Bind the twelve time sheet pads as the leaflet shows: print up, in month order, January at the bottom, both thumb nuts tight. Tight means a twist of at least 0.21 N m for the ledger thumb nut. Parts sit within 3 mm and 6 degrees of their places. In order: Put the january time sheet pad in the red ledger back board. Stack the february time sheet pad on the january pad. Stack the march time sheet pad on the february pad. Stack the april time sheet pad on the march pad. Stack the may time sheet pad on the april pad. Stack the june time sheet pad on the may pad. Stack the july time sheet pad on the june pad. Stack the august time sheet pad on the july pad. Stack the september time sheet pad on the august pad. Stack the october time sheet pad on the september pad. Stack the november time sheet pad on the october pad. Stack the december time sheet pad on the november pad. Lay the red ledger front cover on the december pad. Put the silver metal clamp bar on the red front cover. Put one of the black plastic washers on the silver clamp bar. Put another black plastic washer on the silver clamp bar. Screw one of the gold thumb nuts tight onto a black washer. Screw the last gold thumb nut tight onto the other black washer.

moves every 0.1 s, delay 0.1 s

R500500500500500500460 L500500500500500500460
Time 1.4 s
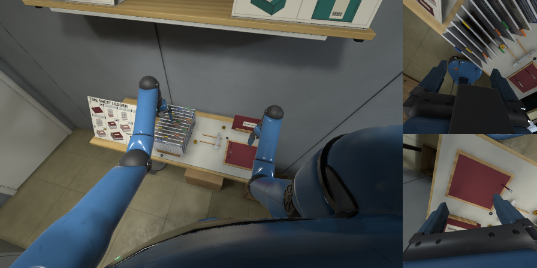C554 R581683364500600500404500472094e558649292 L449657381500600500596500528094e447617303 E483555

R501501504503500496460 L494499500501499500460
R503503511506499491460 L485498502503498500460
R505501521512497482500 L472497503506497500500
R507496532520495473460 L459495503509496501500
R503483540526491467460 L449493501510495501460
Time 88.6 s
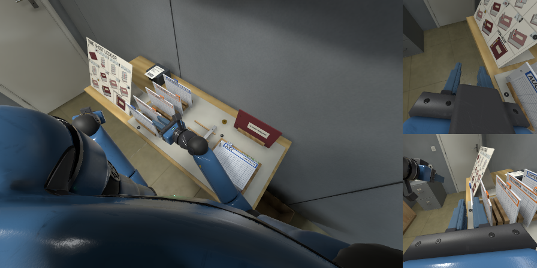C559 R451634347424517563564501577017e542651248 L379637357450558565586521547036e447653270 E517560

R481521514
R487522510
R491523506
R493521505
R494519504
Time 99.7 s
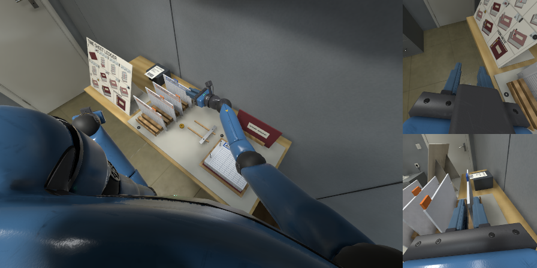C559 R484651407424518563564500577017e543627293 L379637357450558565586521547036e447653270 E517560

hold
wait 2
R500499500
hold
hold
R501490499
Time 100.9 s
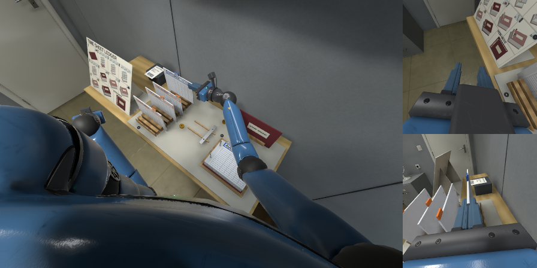C559 R488636404424518563564500577004e545631289 L379637357450558565586521547036e447653269 E517560

R540479468
R548482461
R552483458
R553483457
R549484460
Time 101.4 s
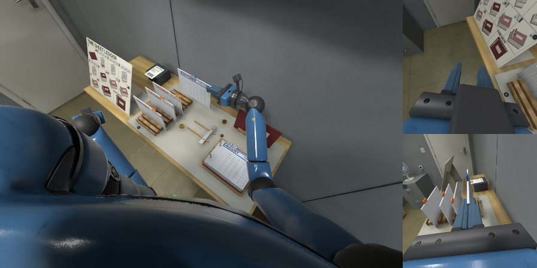C559 R512625384425518563564500577004e555642274 L379637357450558565586521547036e447653270 E517560

R543487463499499502500
R537493464494500505500
R531499463488501509500
R527505460481502514500
R524510456475502518500
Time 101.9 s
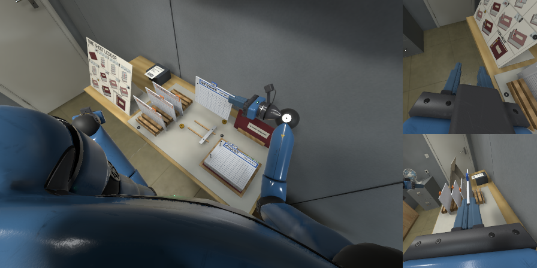C559 R534622362424520561564517575004e562648260 L379637357450558565586521547036e447653269 E517560

R523512454472502520500
R523512454471503520500
R523511454471503520500
R523511453471503521500
R523512453471503521500
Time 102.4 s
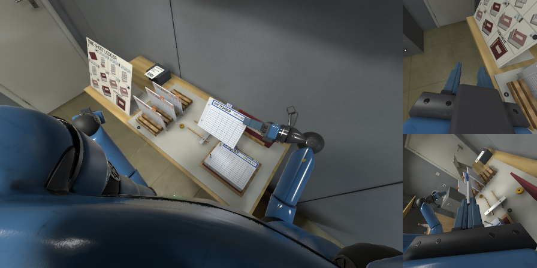C559 R546628337419522555551572547004e562652244 L379637357450558565586521547036e447653270 E517560

R524512454471502520500
R523511456472502519500
R520511460474502518500
R515516469480502514500
R511522478486501510500
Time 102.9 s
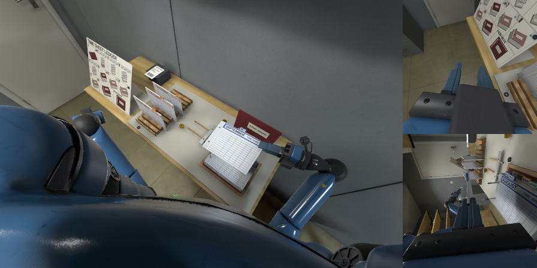C559 R558635314415519549522598500004e557654232 L379637357450558565586521547036e446653270 E517560

R506526487492500506500
R503527494496500504500
R502523498
R501518499
R500513500
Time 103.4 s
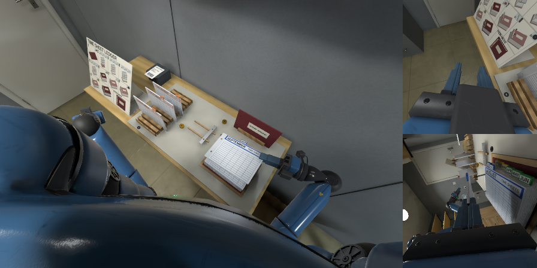C559 R561648308414517548514598489004e553654228 L379637357450558565586521547036e447653270 E517560

R499510500
R499508500
R500506500
hold
R500501500
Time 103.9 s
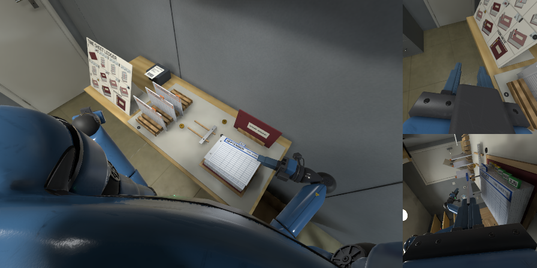C559 R561653309414517548514598489004e552654227 L379637357450558565586521547036e447653270 E517560

hold
hold
R500506500501500502500
R501515500502500503500
R501521499503500503500
R500522499503500503500
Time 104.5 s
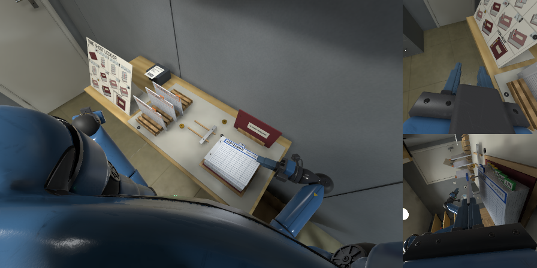C559 R561656309414515548512599490004e552654227 L379637357450558565586521547036e447653270 E517560

R500520499502500503500
R500515499501500503500
R500508500
hold
hold
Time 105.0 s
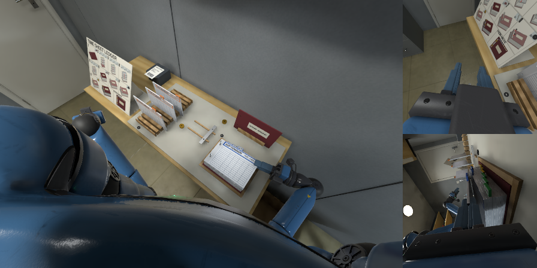C559 R561666308413509549507600494004e552654227 L379637357450558565586521547036e447653270 E517560

hold
R500499500501500500513
hold
hold
hold
hold
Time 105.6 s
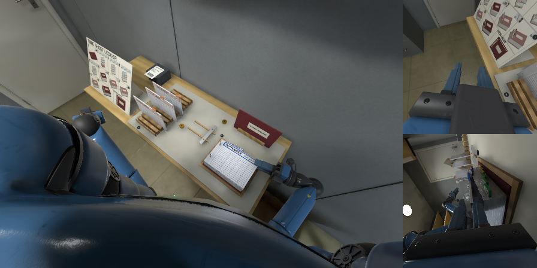C559 R561666308413509549508600494017e552654227 L379637357450558565586521547036e447653270 E517560

hold
R504499497500502500500
R511498492500505500500
R516494490500506500500
R516488490500506500500
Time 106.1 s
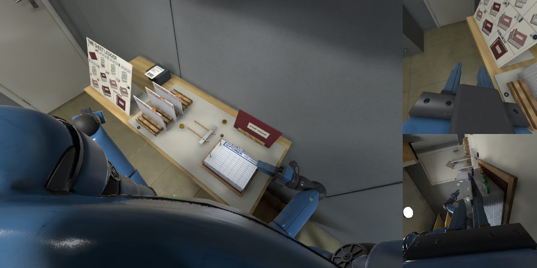C559 R564665306415509553507600494017e551654226 L379637357450558565586521547036e447653269 E517560

R513477495500505500500
R508464501
R499456508502500498500
R488453516506499496500
R475460523511499492500
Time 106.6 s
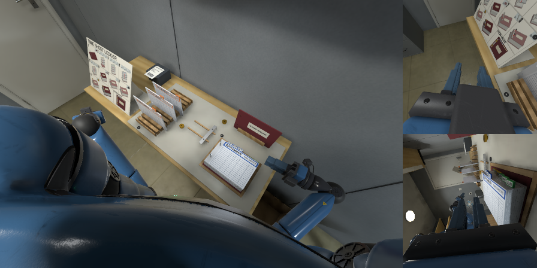C559 R568648307419510557510599496017e551654227 L379637357450558565586521547036e447653270 E517560

R462474528515498488500
R451486533518497486500
R444492536521497484500
R442495538522498483500
R441496539523498483500
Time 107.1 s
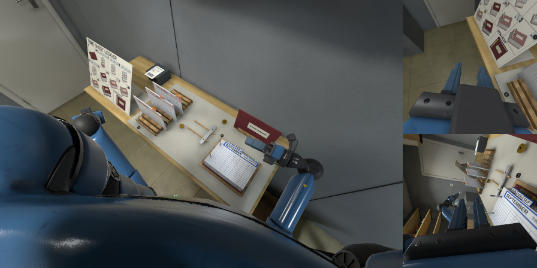C559 R544637325419513557534590527017e552654226 L379637357450558565586521547036e447653270 E517560

R441496539523498483500
R441496538523498482500
R440495538522497482500
R440495539522497482500
R440496539523498482500
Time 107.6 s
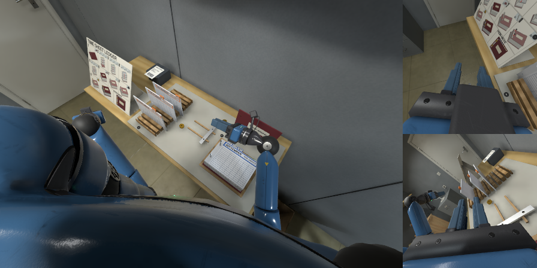C559 R511634346421516559556556561017e556654235 L379637357450558565586521547036e447653270 E517560

R441496538522498482500
R446496534520498484500
R454497530517498486500
R459501527514498488500
R462505525511499491500
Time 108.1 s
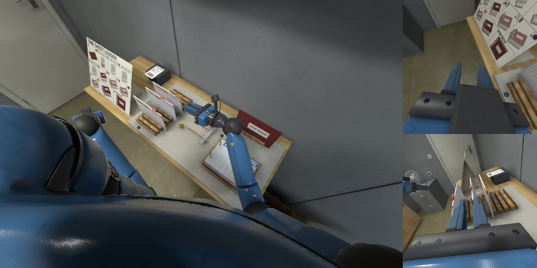C559 R483632366423517562564512576017e549650255 L379637357450558565586521547036e447653270 E517560

R465511524508500494500
R469517522504500496500
R476521518
R483522513
R488523509
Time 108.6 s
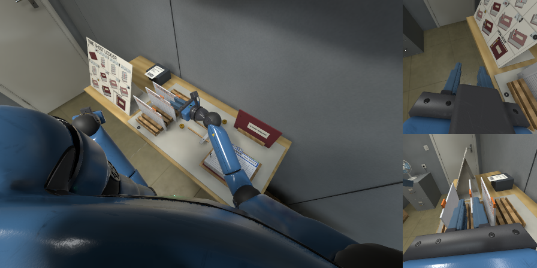C559 R467639378424518563564500577017e541644267 L379637357450558565586521547036e447653269 E517560

R491522506
R493521504
R494518504
R496512503
R499506501
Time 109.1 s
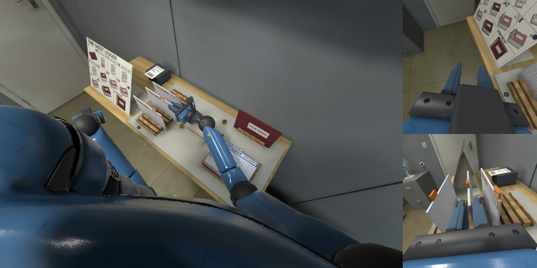C559 R463650381424518563564500577017e538642270 L379637357450558565586521547036e447653270 E517560

hold
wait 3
R500500500500500500483
hold
R500499500
hold
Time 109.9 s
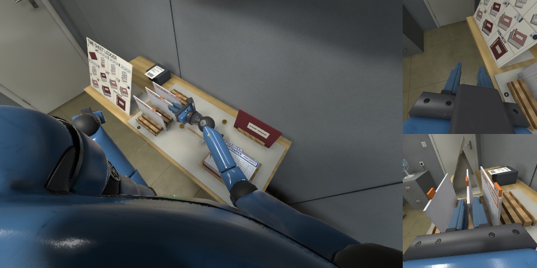C559 R463651381424518563564500577017e538642270 L379637357450558565586521547036e447653270 E517560

hold
hold
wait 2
R501490499
R503479498
R506467495
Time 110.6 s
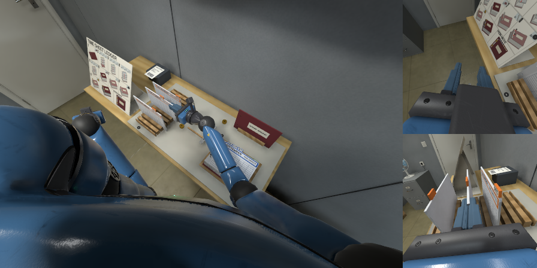C559 R463650381424518563564500577004e538642270 L379637357450558565586521547036e447653269 E517560

R511460491
R520463483501500501500
R530472475
R540478467
R548482462
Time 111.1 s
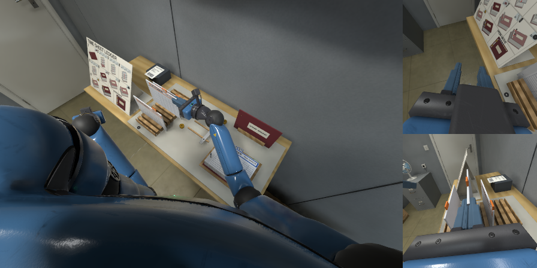C559 R472632373424518563564500577004e543646265 L379637357450558565586521547036e447653269 E517560

R552483458
R552483457
R548484460
R544487464499499502500
R541493469494500505500
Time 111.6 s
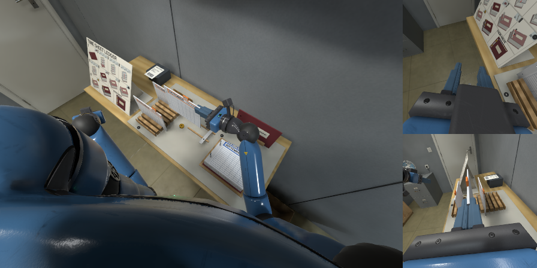C559 R499623351424518563564500577004e553652246 L379637357450558565586521547036e446653270 E517560

R539499472488501509500
R538505474480502514500
R538509475475503518500
R539512475472503519500
R540512474471503520500
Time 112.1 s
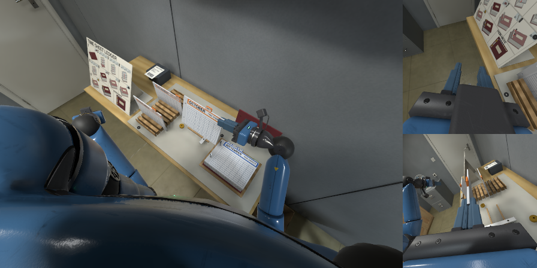C559 R521623335422520560563534570004e556654233 L379637357450558565586521547036e447653270 E517560

R540512474471503520500
R540512475471503520500
R540512475470503520500
R540511475471503520500
R538511476473503519500
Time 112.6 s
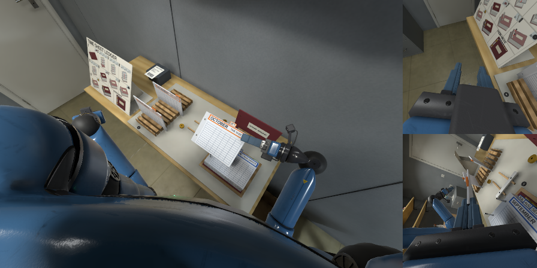C559 R543630320418521552542584533004e554654229 L379637357450558565586521547036e447653270 E517560

R535511478475502518500
R527516483480502514500
R519521488485501510500
R511525493491501506500
R505527497
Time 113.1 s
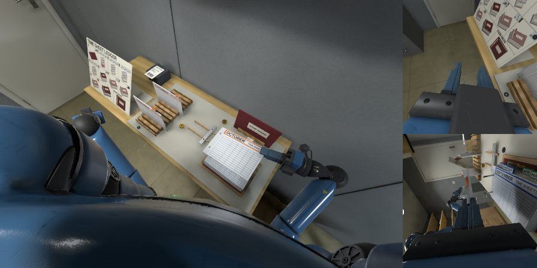C559 R559638310414518548516598492004e555654229 L379637357450558565586521547036e446653270 E517560

R501523499499500501500
R500518500
R500513500
R500510500
R500508500
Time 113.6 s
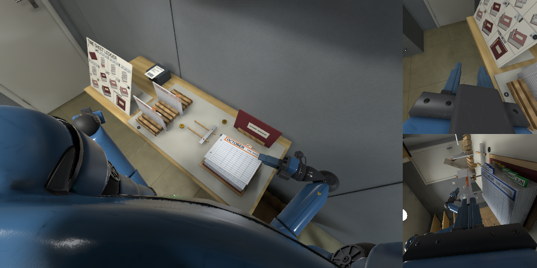C559 R561650309414518548514598489004e553654228 L379637357450558565586521547036e447653270 E517560

R500506500
R500503500500500501500
hold
hold
R500506499501500502500
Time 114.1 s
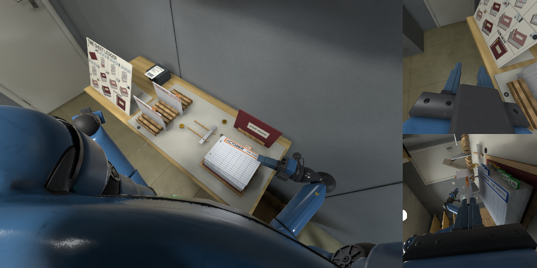C559 R561653309414517548514598489004e553654228 L379637357450558565586521547036e447653270 E517560

R500513499502500503500
R500519499503500503500
R501521499503500503500
R501518500502500503500
R500513500501500502500
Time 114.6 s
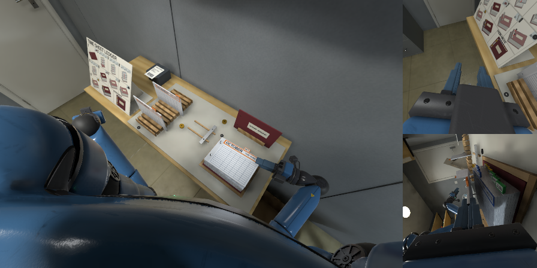C559 R561661308413512548509599493004e552654227 L379637357450558565586521547036e447653270 E517560

R500507499501500501500
hold
R500499500
hold
R500499500500500500513
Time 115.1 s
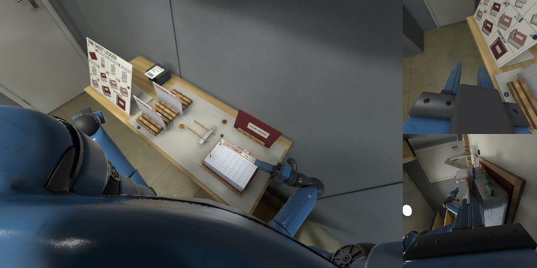C559 R561664308413510548508600494004e552654227 L379637357450558565586521547036e447653270 E517560

hold
R500500500500500501500
hold
hold
hold
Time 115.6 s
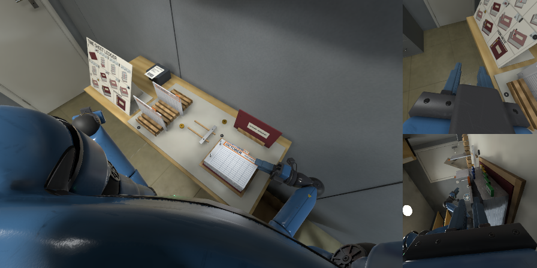C559 R561664308413509548507600494017e552654227 L379637357450558565586521547036e447653270 E517560

R501499499
R507498495500503500500
R514496491500506500500
R517491490500507500500
R515483492500506500500
R510470498
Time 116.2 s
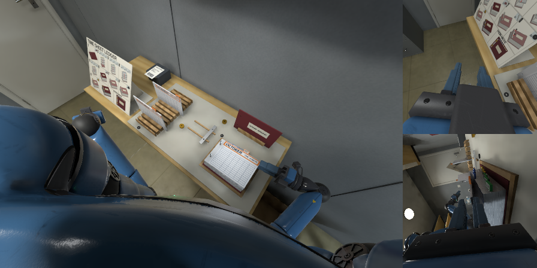C559 R566662305417509555507600494017e550653226 L379637357450558565586521547036e447653270 E517560

R504459504501501500500
R491455511505500496500
R475458517509499493500
R460470521513498490500
R449484523517497487500
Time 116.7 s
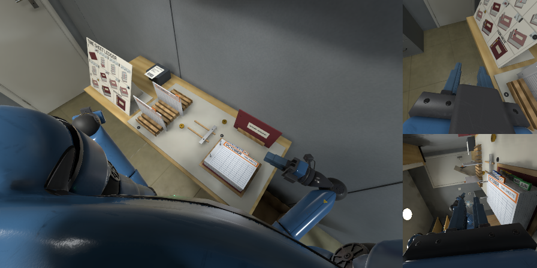C559 R564642309419511557513599500017e551654226 L379637357450558565586521547036e446653270 E517560

R441491525520497485500
R437494527522498484500
R435496528522498483500
R434496528522498483500
R434496527522497483500
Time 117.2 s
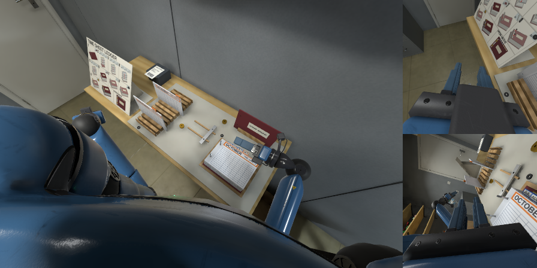C559 R532636324419514557540585535017e551653220 L379637357450558565586521547036e447653270 E517560

R434496527522497482500
R434495528523498482500
R434495529523498483500
R434495528522497483500
R436496527521497483500
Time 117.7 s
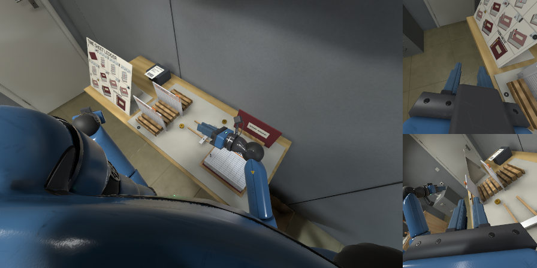C559 R496634340422516560560547565017e555654232 L379637357450558565586521547036e447653270 E517560

R443497523518498485500
R451498520516498487500
R456502520513499490500
R460507521510499492500
R465514521506499495500
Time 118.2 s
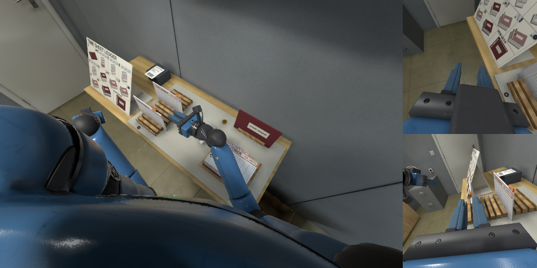C559 R467632353424517562564507577017e545651250 L379637357450558565586521547036e447653270 E517560

R471519520
R478522515501500499500
R485522510
R490523507
R492523506
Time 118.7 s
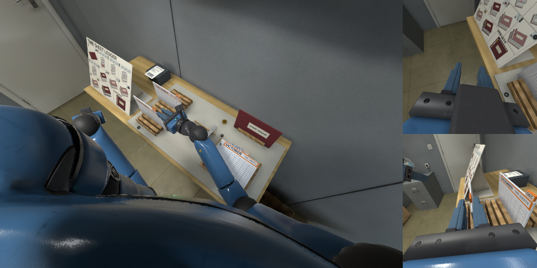C559 R453642363424517563563500577017e538647259 L379637357450558565586521547036e447653269 E517560

R494520505
R495516504
R497509502
hold
hold
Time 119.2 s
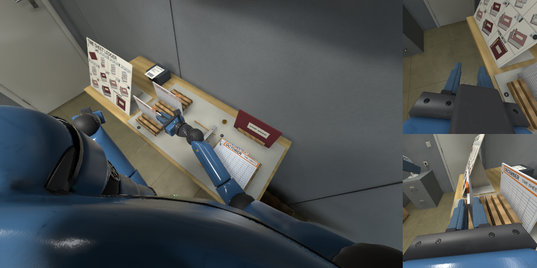C559 R450651365424517563563500577017e536646261 L379637357450558565586521547036e447653269 E517560

R501500500500500500483
R500500500
hold
hold
hold
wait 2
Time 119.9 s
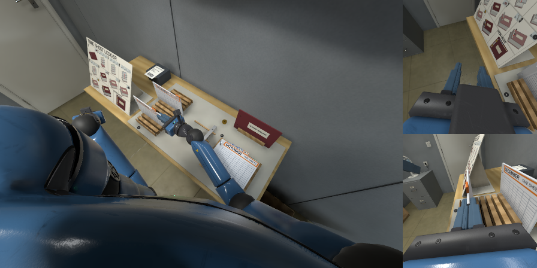C559 R450651365424517563563500577004e536646261 L379637357450558565586521547036e447653270 E517560

hold
R502490499
R504479497
R506466495500500500500
R510459491
R520463483
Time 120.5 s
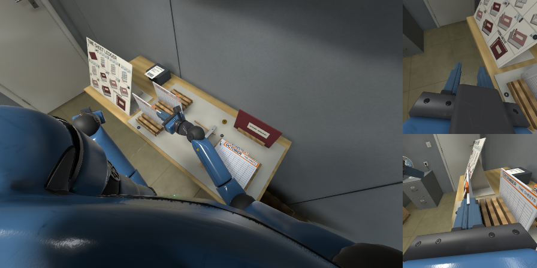C559 R451643364424518562563500577004e537646260 L379637357450558565586521547036e447653269 E517560

R530472475
R540479467
R548482462
R553483458
R553483457
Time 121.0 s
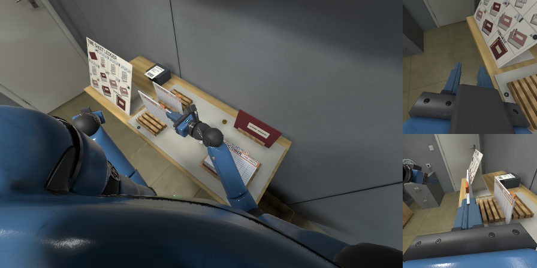C559 R470628349424518563564500577004e546651248 L379637357450558565586521547036e447653269 E517560

R549485460
R544487465499500502500
R542493472494501505500
R543499478488501509500
R545505483480502514500
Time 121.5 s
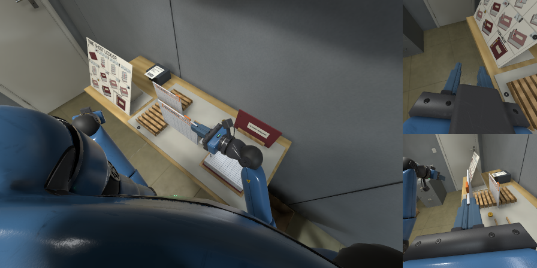C559 R496621329424518562564505577004e556654227 L379637357450558565586521547036e447653270 E517560

R547510486475503518500
R548512487472503519500
R549512487471503520500
R550512487471504520500
R550512487471504520500
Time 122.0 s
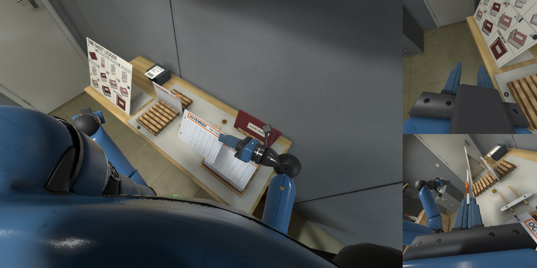C559 R522626320420521556557558559004e553653219 L379637357450558565586521547036e447653270 E517560

R550512487471504520500
R550511487471503520500
R548511488472503519500
R543511490474503518500
R534516492480502514500
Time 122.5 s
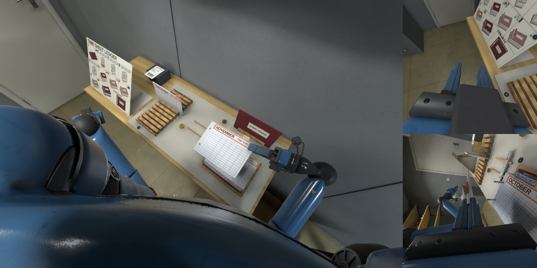C559 R549633312416520551530595513004e552654226 L379637357450558565586521547036e447653270 E517560

R524521494486502510500
R514525496492501506500
R506527498496500503500
R502524500
R500518500
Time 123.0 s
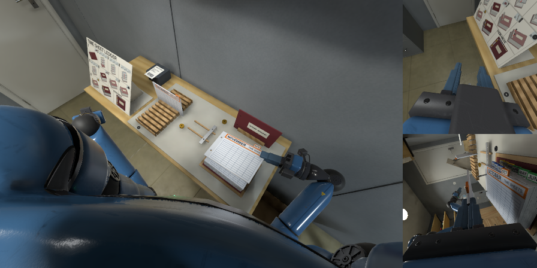C559 R560644309414518548514598489004e554654228 L379637357450558565586521547036e447653270 E517560

R500513500
R500510500
R500507500
R500506500
R500503500
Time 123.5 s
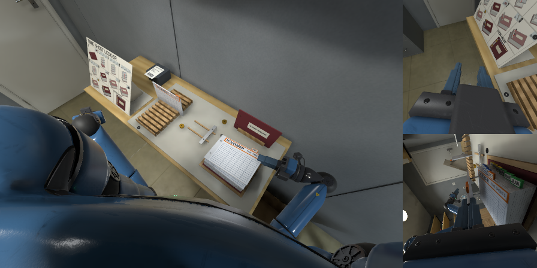C559 R560652309414518548514598489004e552654227 L379637357450558565586521547036e447653270 E517560

hold
hold
R500505499501500502500
R500512499502500503500
R500517499503500504500
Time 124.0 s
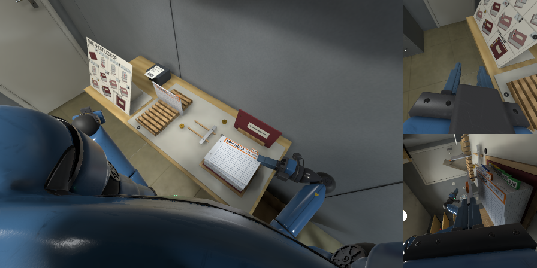C559 R561654309414517548513599489004e552654227 L379637357450558565586521547036e447653270 E517560

R500519499503500504500
R500516499502500503500
R500512500501500502500
R500506500
hold
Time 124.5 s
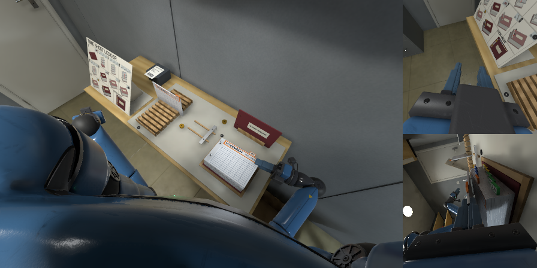C559 R561663308413509549507600494004e552654227 L379637357450558565586521547036e447653270 E517560

hold
R500499500500500500513
hold
hold
hold
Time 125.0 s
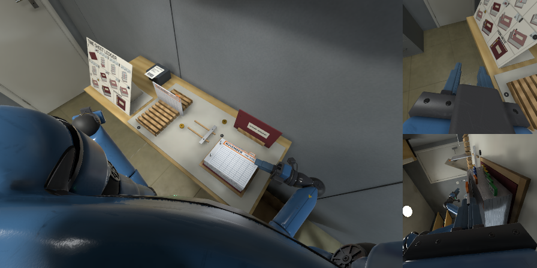C559 R561663308414510549508599494004e552654227 L379637357450558565586521547036e447653270 E517560

hold
hold
R501500499
R507499495500503500500
R514497491500506500500
R516491490500507500500
